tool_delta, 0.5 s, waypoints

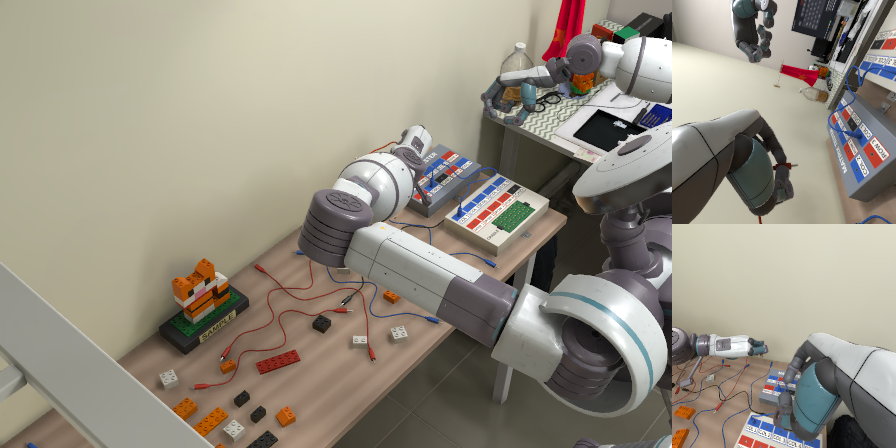R 385 1287 1744, -38 82 -43, -75 0 66, 6, tips 24 39 133, 27 78 136, 9 54 93. L 143 1379 1755, -35 65 68, -60 40 -69, 0, tips 24 -43 133, 27 -68 136, 9 -56 78. Camera 1560, -1 68 73, 100 1 0

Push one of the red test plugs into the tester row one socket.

R499500500500500500501t500500500i500500500m500500500 L552445542502492542500t501493497i501506496m500500500
